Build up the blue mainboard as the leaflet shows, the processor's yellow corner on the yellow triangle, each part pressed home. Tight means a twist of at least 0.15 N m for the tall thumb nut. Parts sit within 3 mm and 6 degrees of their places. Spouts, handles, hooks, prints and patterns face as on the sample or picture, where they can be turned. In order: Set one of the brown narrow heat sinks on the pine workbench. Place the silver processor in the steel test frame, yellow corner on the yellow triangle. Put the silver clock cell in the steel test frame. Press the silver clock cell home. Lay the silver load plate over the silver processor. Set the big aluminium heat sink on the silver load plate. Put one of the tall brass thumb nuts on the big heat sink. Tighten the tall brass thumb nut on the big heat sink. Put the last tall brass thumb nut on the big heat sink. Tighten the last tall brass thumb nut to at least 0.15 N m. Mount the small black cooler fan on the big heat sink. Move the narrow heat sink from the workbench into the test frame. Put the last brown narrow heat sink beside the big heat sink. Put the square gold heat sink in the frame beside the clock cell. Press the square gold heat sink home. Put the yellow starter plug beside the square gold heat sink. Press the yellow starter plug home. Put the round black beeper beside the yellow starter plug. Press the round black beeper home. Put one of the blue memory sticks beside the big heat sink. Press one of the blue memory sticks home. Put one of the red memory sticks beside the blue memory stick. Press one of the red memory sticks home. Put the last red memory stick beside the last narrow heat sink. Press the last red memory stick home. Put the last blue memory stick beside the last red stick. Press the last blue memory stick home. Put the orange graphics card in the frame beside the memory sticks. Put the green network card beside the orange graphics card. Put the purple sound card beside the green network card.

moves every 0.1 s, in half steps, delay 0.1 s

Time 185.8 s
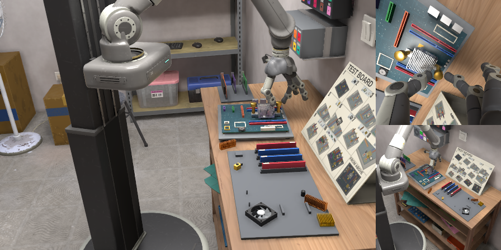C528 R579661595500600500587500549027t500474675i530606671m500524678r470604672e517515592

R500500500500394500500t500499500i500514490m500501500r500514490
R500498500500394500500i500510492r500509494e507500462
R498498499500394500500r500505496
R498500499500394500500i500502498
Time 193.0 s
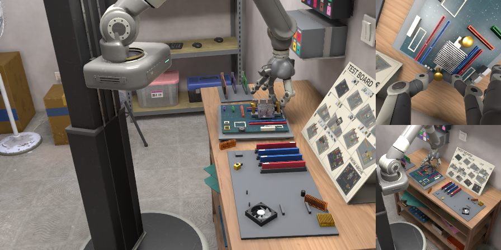C528 R579662595500600500459500591016t500479675i530618663m500518677r470619662e521516572

R499498497500594500500i500493505r500492506
R498498499500594500500r500492505
R500498500500594500500r500492505
R500498500499594502500i500501499r500492505
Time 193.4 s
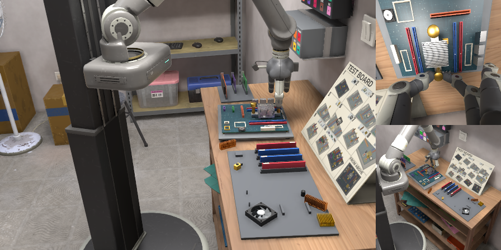C528 R579662595500600501531499595016t500479675i530607671m500518678r470608669e520515580

R498498499499592502500r500492505
R498498499500592500500e489502542
R498498499500594500500
R498498499500594500500
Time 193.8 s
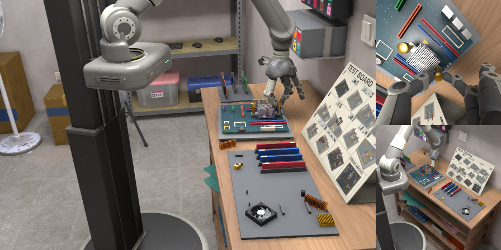C528 R579662595500600501586500550016t500479675i530603673m500519678r470600675e518515589

R499498497499594502500
R499498497499594502500
R498498499499592502500
R498496499500588500500
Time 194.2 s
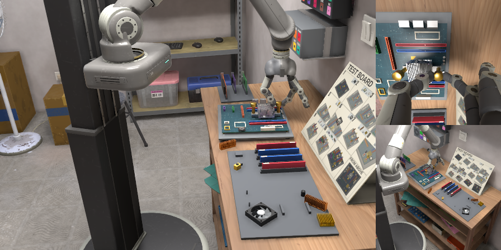C528 R579662595500600501598500479016t500479675i530603674m500519678r470599675e516517597

R498498499500568500500
R498498499500544500500
R498496499500522500500
hold
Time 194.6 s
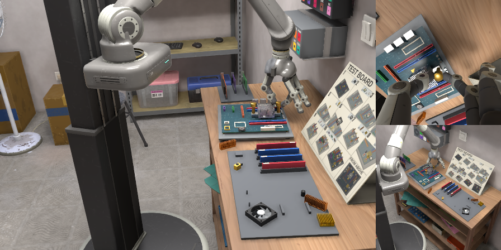C528 R579662595500600501578500438016t500479675i530603674m500518678r470599675e514519604

hold
R500496500499496502500t500516494i500504498m500475489r500500499
R500496500499492502500t500505498i500501499m500491497r500500499
R498494499500488500500t500499500i500499500m500501500r500501500
